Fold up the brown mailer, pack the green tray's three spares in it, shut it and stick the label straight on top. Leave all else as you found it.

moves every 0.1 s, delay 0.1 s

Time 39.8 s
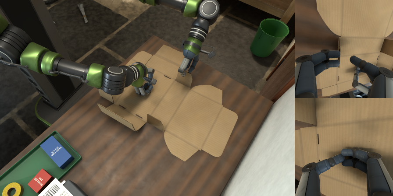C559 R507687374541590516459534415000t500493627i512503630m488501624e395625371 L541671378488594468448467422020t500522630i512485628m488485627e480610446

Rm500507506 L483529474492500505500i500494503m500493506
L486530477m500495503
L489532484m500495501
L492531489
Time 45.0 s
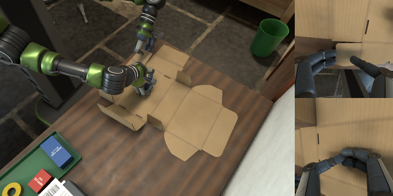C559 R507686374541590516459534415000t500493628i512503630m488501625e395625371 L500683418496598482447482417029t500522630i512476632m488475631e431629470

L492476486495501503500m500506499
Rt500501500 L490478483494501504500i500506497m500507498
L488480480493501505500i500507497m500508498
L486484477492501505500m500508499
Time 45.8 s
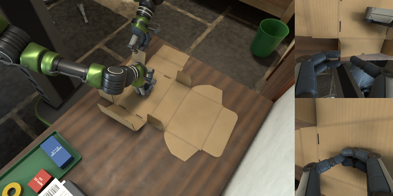C559 R507687374541590516459534415000t500494628i512503630m488501625e395625371 L494671407487594468448467422020t500522630i512485628m488486626e430629470

L482524472490501506500i500496502m500494506
L485529475i500496501m500494504
L488532480497500502500i500497501
L491532486m500496502
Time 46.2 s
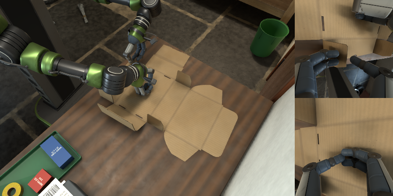C559 R507687374541590516459534415000t500494628i512503630m488501625e395625371 L488677399481589459450456426024t500522630i512480630m488481632e430629471

L495529492m500497501
L497520496m500497500
hold
L499509499m500496501
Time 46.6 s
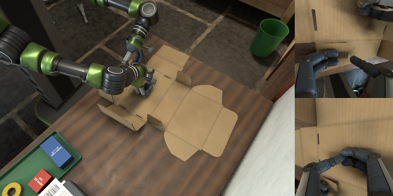C559 R507686374541590516459534415000t500494628i512503630m488501625e395625371 L487684396481589459450456426025t500522630i512480631m488481630e430629470

hold
Lm500495503
Li500499500
L499506499m500494504
L500500500
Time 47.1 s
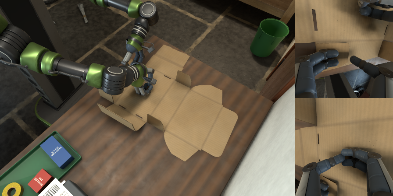C559 R507686374541590516459534415000t500494628i512503630m488501625e395625371 L487684396482590460450457425024t500522630i512480630m488481629e430629470

L501492501
L502485504m500494504
L505479507m500495503
L507477510
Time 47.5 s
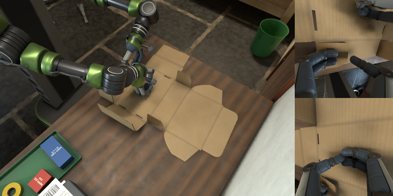C559 R507687374541590517459534415000t500493628i512503630m488501625e395626371 L487682396481589459450456426027t500522630i512479630m488477633e430629471

L508478512m500499500
L509480514m500501499
L510482515t500499500m500503498
L511483518m500504498
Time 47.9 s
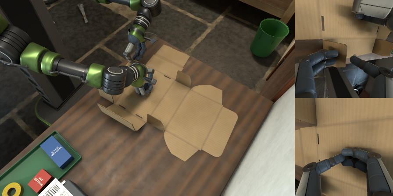C559 R507687374541590517459534415000t500493628i512503630m488501625e395625371 L489675400481589459450455426028t500522630i512479630m488475633e430629471

L511483520502500499500t500497500i500503500m500506498
L505485520505500498500t500496498i500503499m500504497
L499487518509500497500t500497500i500503500m500504499
L492490516511500496500t500497499i500502500m500503499
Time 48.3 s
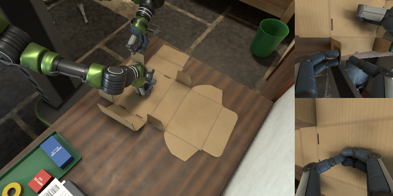C559 R507687374541590517459534415000t500493628i512503630m488501625e395625371 L491670406482590461450457425020t500519629i512481630m488481630e430629471

L489493513512499495500t500493496i500505498m500506498
L486497512513499495500t500496501i500504501m500504501
L483501510513499495500t500497502i500504501m500504501
L481507508514500495500t500498502i500504501m500503501
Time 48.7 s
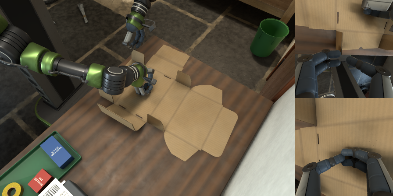C559 R507687374541590517459534415000t500493628i512503630m488501625e395625371 L488668411487595473448470420011t500514628i512485630m488486630e426629472

L478512506514500495500t500496500i500505500m500505500
L478515505514500495500t500495500i500505500m500505500
L479515504512500495500t500496500i500505500m500505500
L485511503509500496500t500496500i500505500m500505500
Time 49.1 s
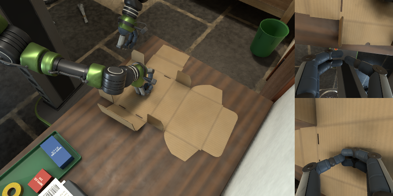C559 R507687374541590517459534415000t500493628i512503630m488501625e395625371 L481671413493599487447485416001t500509629i512491631m488491630e421628475

L491507502t500499500i500501500m500501500
Lt500494497i500504498m500504498
Lt500488491i500509494m500509494
Lt500484486i500514491m500513491
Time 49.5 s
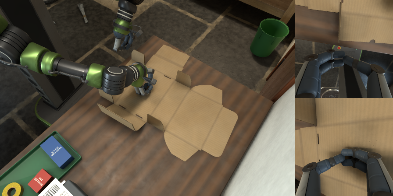C559 R507686374541590517459534415000t500493628i512503630m488501625e395625371 L478673414496600493447492416000t500505628i512495630m488495629e418628478

Lt500487490i500511493m500511493
L501502500t500492496i500507497m500507497
L501510500t500497499i500503499m500503499
L502518499t500501501i500500501m500501501
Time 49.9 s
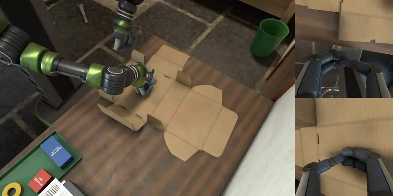C559 R507687374541590517459534415000t500493628i512503630m488501625e395625371 L478674414496600493447492416000t500501625i512498628m488497628e418628478

L506517496t500504503i500498502m500498502
L512509492t500503502i500498501
L517497489
L519488488m500499500
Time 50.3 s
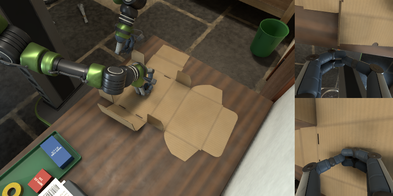C559 R507686374541590516459534415000t500493628i512503630m488501625e395625371 L480678412495600493447492416000t500504627i512496630m488496630e419628477

L520484488
L523483487499499500500
L525485486
L527487484
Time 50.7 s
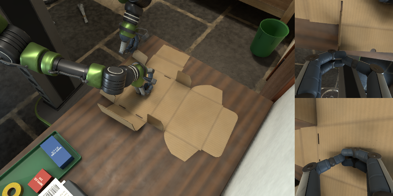C559 R507686374541590516459534415000t500493628i512503630m488501625e395625371 L485673409496600493447491415000t500504627i512496629m488495630e424629474

L527490484
L528494483500501500500
L528497483499501499500
L528500483i500498502m500501500
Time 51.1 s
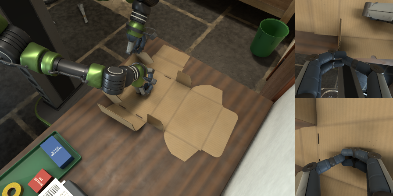C559 R507686374541590517459534415000t500493628i512503630m488501625e395625371 L493669404496600492447491415000t500504627i512497628m488495630e432629469

L527503484499500498500
L527505484
L527508484499500498500t500501501
L526510484498500498500
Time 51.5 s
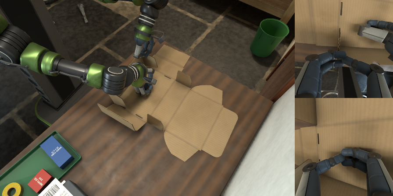C559 R507686374541590517459534415000t500493628i512503630m488501625e395625371 L501669399498600491447491416000t500504627i512496629m488496630e439628465

L524511485498500498500t500501500
L520511488498500498500
L509506496499500499500
L496501503500500500500
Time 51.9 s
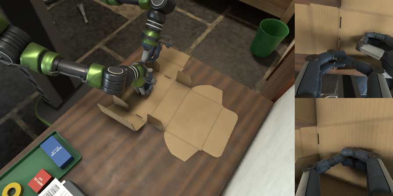C559 R507686374541590516459534415000t500493628i512503630m488501625e395625371 L508671395500599489447491416000t500505627i512495630m488498628e445627461

L485496510501500501500
L479494514501500502500
L476494515501500502500
L475495516i500500501
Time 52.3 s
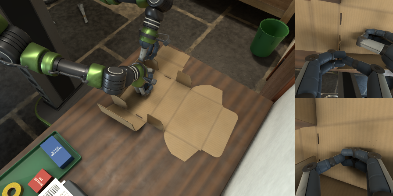C559 R507687374541590517459534415000t500493628i512503630m488501625e395625371 L504669397499599490447491416000t500505627i512496629m488496630e442628463

L474497517
L473498517
L474498518
L477496519500500501500
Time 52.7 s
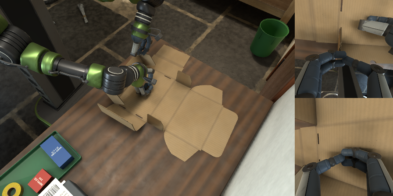C559 R507687374541590517459534415000t500493628i512503630m488501625e395625371 L496668402499600490447491416000t500505627i512496629m488496630e436629467

L492491523498500501500t500502501i500498501m500499500
L509487526496500502500t500505501i500496500m500496500
L527489529495500502500t500509502i500492501m500491501
L538495530495501502500t500506501i500495500m500494500
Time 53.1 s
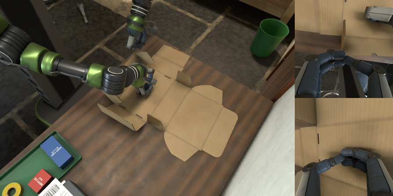C559 R507686374541590517459534415000t500493628i512503630m488501625e395625371 L494665409498599488447488416000t500509628i512493630m488494630e430629470

L546504529496501501500t500507501i500492501m500492501
L550511527496500500500t500504500i500495500m500495500
L554518525497500500500t500506500i500494500m500494500
L557523523t500503500
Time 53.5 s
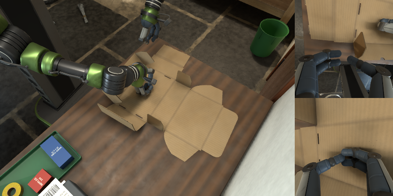C559 R507687374541590517459534415000t500493628i512503630m488501625e395625371 L507666418496598483447484417013t500516629i512486631m488486631e437628468

Rt500500499 L559527519t500504500i500496500m500495500
L560530516t500503500i500496500m500496500
Rm500507506 L557530512
Rt500501500 L550529510
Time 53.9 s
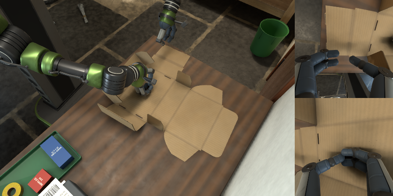C559 R507687374541590516459534415000t500493627i512503630m488501625e395625371 L525674424496598482447482417023t500521629i512481631m488481631e451626466

L537526507m500499500
L524522505
L513515503
L506508501
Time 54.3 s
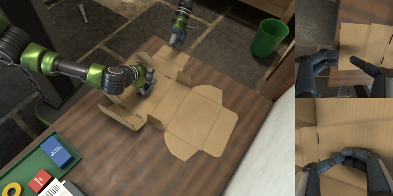C559 R507687374541590516459534415000t500493627i512503630m488501625e395625371 L537682426496598482447482417025t500522629i512480631m488479631e464622465

hold
hold
hold
L499509498
L499516495
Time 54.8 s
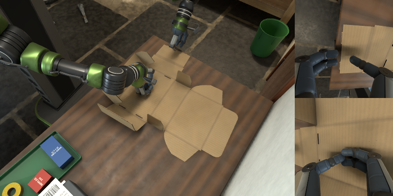C559 R507687374541590516459534415000t500493627i512503630m488501625e395625371 L538684426496598482447483417025t500522629i512480631m488479631e465622465

L496517492
L495511490
L495501490
L495493493
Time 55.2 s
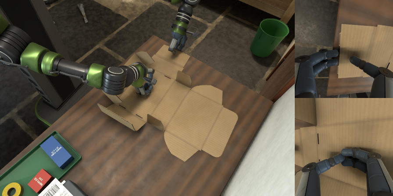C559 R507687374541590516459534415000t500493627i512503630m488501625e395625371 L537688424496598482447483417025t500522629i512480631m488479630e465621464

L497487495499500500500
L497482495
L495478493498501501500
L494475490497501502500i500503498m500504499
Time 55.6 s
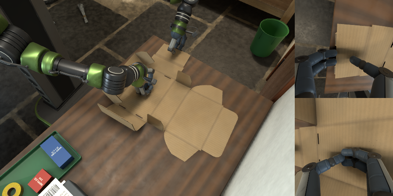C559 R507687374541590516459534415000t500493627i512503630m488501625e395625371 L536685423496598482447483417028t500522629i512477632m488476631e464622464

L492474487495501503500i500505498m500505499
L490476484494501503500i500506497m500506498
L488478481494501504500i500506497m500507498
L486481478493501504500i500507497m500508498
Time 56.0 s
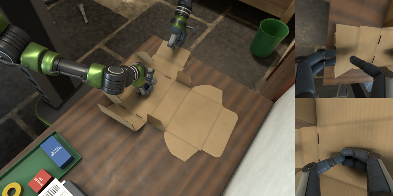C559 R507686374541590516459534415000t500493627i512503630m488501625e395625371 L535677420495597478447479418029t500522629i512476631m488475631e463622464

L484485475492501505500i500501500m500510498
L483490473490500506500i500499501m500503500
L483498474489500508500t500496499i500500501m500501501
L485505477488501508500t500492496i500503499m500501501
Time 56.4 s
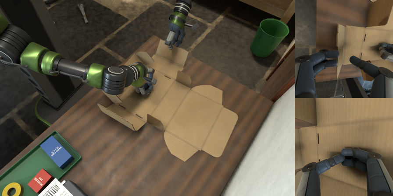C559 R507686374541590516459534415000t500493627i512503630m488501625e395625371 L531670413490595471447471421024t500522629i512482629m488479628e462623463

L490511484t500487493i500507498m500505500
L494515491t500487492i500508498m500506500
L498515498499500501500t500487493i500508499m500506501
L501514503t500492497i500505501m500507499
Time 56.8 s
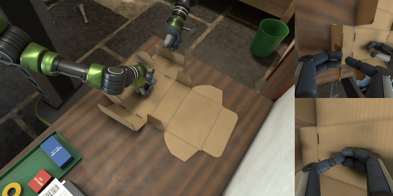C559 R507687374541590517459534415000t500493627i512503630m488501625e395625371 L527671407484591463448460424004t500509623i512491624m488486626e462623463

Lt500496501i500503503m500505500
L501509503501500500500t500495500i500504502m500503500
Lt500496500i500502502m500500501
Lt500498502i500499503m500497502
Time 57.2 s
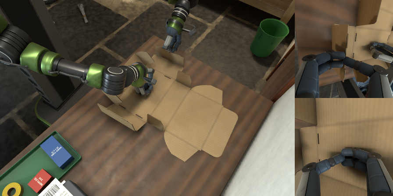C559 R507686374541590517459534415000t500493627i512503630m488501625e395625371 L527673408485591462448460424000t500507623i512494625m488492626e462623463

L500510501t500501503i500497504m500495503
Lt500503504i500495504m500494503
Lt500504505i500496503m500495502
hold
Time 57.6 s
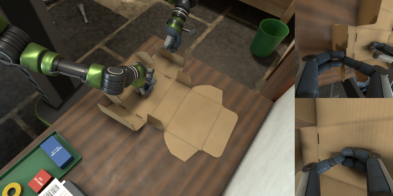C559 R507686374541590517459534415000t500493627i512503630m488501625e395625371 L527673408485592463448461424001t500508623i512492628m488488629e462623463

Lt500502504
hold
hold
hold
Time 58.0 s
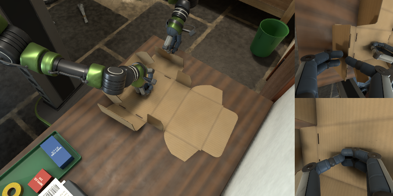C559 R507686374541590517459534415000t500493627i512503630m488501625e395625371 L527673408485592463448461424007t500512625i512490629m488485629e462623463

hold
hold
L500499501501499498500
Rm500508506 L500491501502499496500
L498482498504499493500
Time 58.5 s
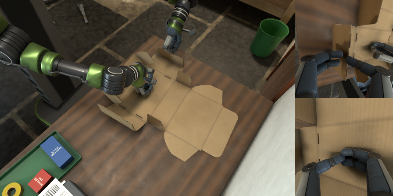C559 R507687374541590517459534415000t500493627i512503630m488501625e395625371 L527673408486592463448461424007t500512626i512490629m488485629e462623463

L496476494506499492500t500499501
L493473489507499490500t500499500i500501500m500501500
L490474485508498490500t500499500
L488478481509498491500t500499500
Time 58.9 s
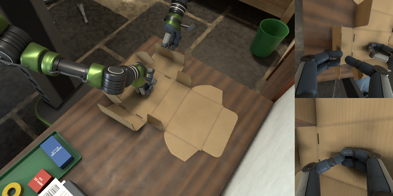C559 R507687374541590516459534415000t500493627i512503630m488501625e395625371 L526666407494595469446471421006t500511627i512489629m488485629e458624463

L487481479509498492500t500498500i500501500m500501500
L486486477509498493500t500499502i500502501m500502501
L486490477508498493500t500498502i500503501m500503501
L486494477508498492500t500497502i500504501m500504501
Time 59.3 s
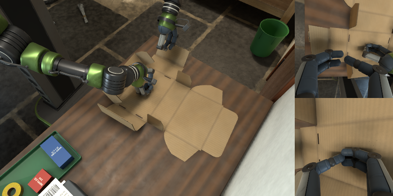C559 R507687374541590517459534415000t500493627i512503630m488501625e395625371 L522660400503598478446483418003t500509629i512491630m488487630e453625461

L486496478507499492500t500496500i500504500m500504500
L488498481506499493500t500497500i500503500m500505500
L492500487i500502500m500505500
L496500493m500505500
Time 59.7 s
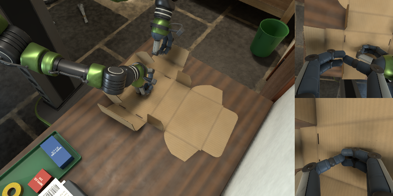C559 R507687374541590517459534415000t500493627i512503630m488501625e395625371 L518659394512598486446494416000t500506629i512495631m488492630e450626459

Lt500494496i500505498m500504498
Lt500488491i500510494m500507495
R500500500500500500500 Lt500490493i500509495
Lt500495497i500505497m500503498
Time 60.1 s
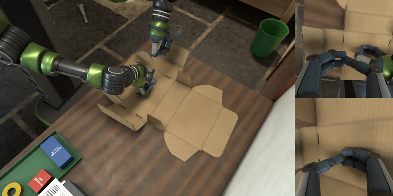C559 R507687374541590517459534415000t500493627i512503630m488501625e395625371 L518659393513598487446496416000t500502627i512497630m488496629e449626459

Lt500499500i500502499m500501500
Lt500502501i500499500m500498501
Rm500506504 Li500499500m500498501
Lt500501500
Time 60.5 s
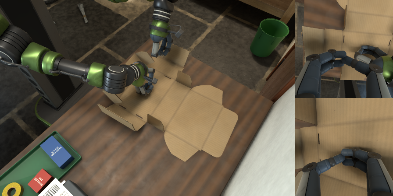C559 R507686374540590516459533415000t500493628i512503630m488503627e395626371 L518659393513598487446495416000t500504628i512496630m488494630e449626459

Li500501500
R498506500501500499500m500505504 L495500494502499498500m500501500
R496512501502499498500 L488499484505499494500t500499500
R496515501503499497500t500501500 L487498484504499494500t500501500i500500499m500501500
L494496493501500496500i500499500
